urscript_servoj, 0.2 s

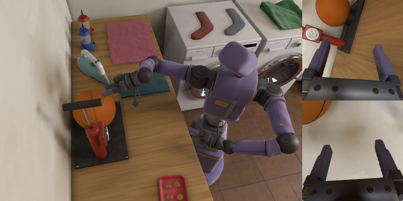R joints 92 92 -54 107 -145 91 -92, 332 -516 1172, 47 -80 -37, 84 26 48, 68. L joints 100 23 -122 111 -128 -25 -43, 277 -129 973, -18 -97 -13, -34 19 -92, 68. Torso joints 328. Camera 834 -152 1904, -57 -19 -80, -34 94 2
servoj([1.6068, 1.6094, -0.9385, 1.8668, -2.5257, 1.5867, -1.5994]) # right
rq_move(0) # right
servoj([1.7401, 0.4084, -2.1253, 1.9334, -2.2263, -0.4326, -0.7512]) # left
rq_move(0) # left
set_torso([0.328])

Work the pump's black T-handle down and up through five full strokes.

servoj([1.6277, 1.5089, -0.9056, 1.8803, -2.6138, 1.6668, -1.4672]) # right
servoj([1.7400, 0.4089, -2.1251, 1.9343, -2.2262, -0.4321, -0.7515]) # left
